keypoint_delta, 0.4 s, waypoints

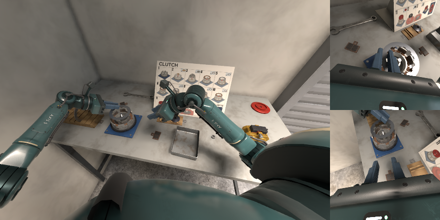R -53 368 360, -71 65 28, 36 -1 93, 33. L -261 424 471, 68 56 47, 56 0 -83, 14. Base. Head -19 44. Camera 534, 0 69 72, 100 0 0

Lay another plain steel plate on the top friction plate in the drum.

L499523503497497505514497482 B500500500 E500500
